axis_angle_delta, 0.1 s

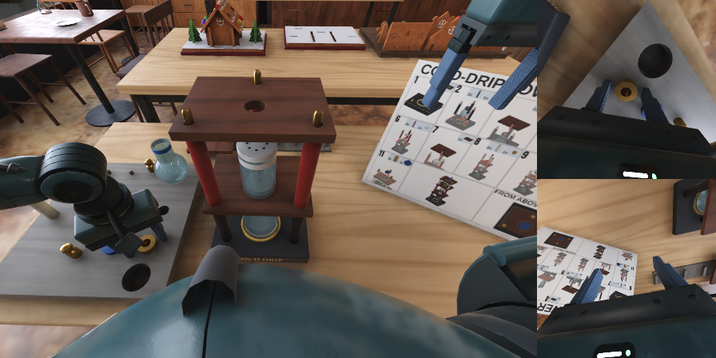R 338 -349 1013, -1 1 -100, 21 98 1, 88. L 335 190 762, 0 0 -100, -33 94 0, 54. Base. Head -11 49. Camera 106 -15 1174, 64 -12 -76, -19 -98 0

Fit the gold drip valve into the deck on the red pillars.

right position: 0.0 0.0 0.0
left position: 0.0 0.0 0.0; rotation: -0.70 0.14 -0.70 0.7; gripper: 3.1
base: 0.0 0.0 0.0
